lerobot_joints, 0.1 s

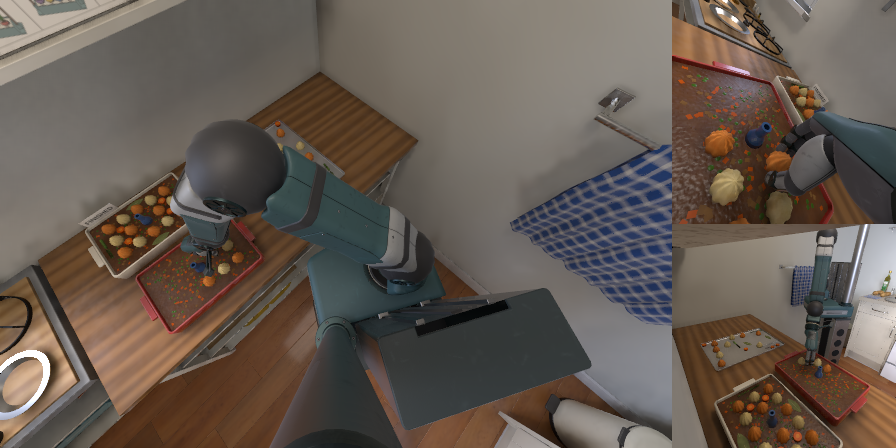R joints -66 39 114 -11 1, 269 513 80, -1 2 -100, 42 91 1, 28, tips 15 25 124, 22 69 125, 4 68 125. Torso joints 644. Base. Camera -6 159 790, 35 -9 -93, -25 -97 0
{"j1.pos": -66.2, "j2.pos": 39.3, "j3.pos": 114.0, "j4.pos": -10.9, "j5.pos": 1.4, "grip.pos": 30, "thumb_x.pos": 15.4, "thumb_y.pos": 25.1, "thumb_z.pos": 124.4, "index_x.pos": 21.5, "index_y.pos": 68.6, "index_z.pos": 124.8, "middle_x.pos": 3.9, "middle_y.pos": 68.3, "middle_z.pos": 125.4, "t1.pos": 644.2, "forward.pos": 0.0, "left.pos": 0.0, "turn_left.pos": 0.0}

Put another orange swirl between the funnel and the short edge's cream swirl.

{"j1.pos": -66.5, "j2.pos": 42.5, "j3.pos": 113.2, "j4.pos": -13.7, "j5.pos": 1.8, "grip.pos": 14, "thumb_x.pos": 16.4, "thumb_y.pos": 39.4, "thumb_z.pos": 120.8, "index_x.pos": 21.0, "index_y.pos": 59.7, "index_z.pos": 122.4, "middle_x.pos": 4.6, "middle_y.pos": 62.4, "middle_z.pos": 123.6, "t1.pos": 644.3, "forward.pos": 0.0, "left.pos": 0.0, "turn_left.pos": 0.0}
